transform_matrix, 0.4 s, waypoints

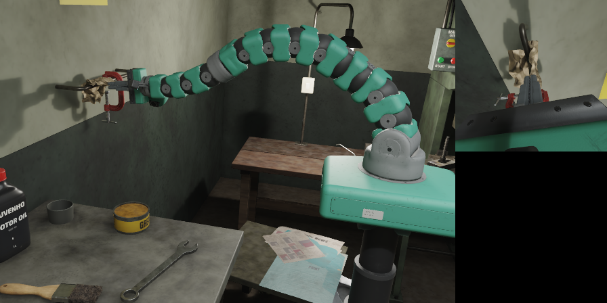R 92 902 1252, 8 99 -9, 1 9 100, 1. Camera -1177 220 1526, 92 20 -33, 23 -97 5
matrix: -0.996 0.008 0.084 0.092 0.084 0.086 0.993 0.902 0.001 0.996 -0.086 1.252; gripper: 0.001

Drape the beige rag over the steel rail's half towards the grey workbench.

matrix: -0.996 0.009 0.084 0.092 0.084 0.086 0.993 0.899 0.001 0.996 -0.087 1.225; gripper: 0.000
